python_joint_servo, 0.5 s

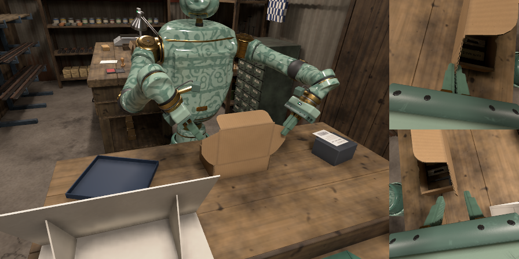R joints 68 25 -21 75 128 -139 -2, 591 -199 213, 3 58 -81, 100 -5 0, 40. L joints 84 30 -65 66 131 -98 -31, 608 128 168, -2 -57 -82, -100 5 -1, 2. Torso joints 287. Base. Camera 1201 -440 583, -82 31 -48, 35 94 2
right.servo_j([1.187, 0.437, -0.371, 1.308, 2.233, -2.433, -0.044])
right.gripper.move(0.040)
left.servo_j([1.465, 0.524, -1.143, 1.160, 2.286, -1.706, -0.547])
left.gripper.move(0.002)
torso.move(0.287)
base.move(0.000, 0.000, 0.000)

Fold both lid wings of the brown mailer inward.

right.servo_j([1.099, 0.349, -0.333, 1.292, 2.061, -2.359, -0.153])
right.gripper.move(0.000)
left.servo_j([1.465, 0.524, -1.144, 1.160, 2.288, -1.708, -0.546])
left.gripper.move(0.000)
